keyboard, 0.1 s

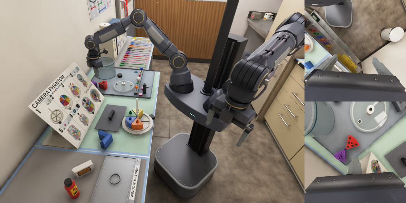R -347 621 1018, 0 100 1, 72 0 -69, 0. L 262 450 399, 0 100 0, 64 0 -77, 110. Base. Camera 758, 2 63 77, 100 -4 0

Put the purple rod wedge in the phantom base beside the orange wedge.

R> a4 f1 w2 e4 z38
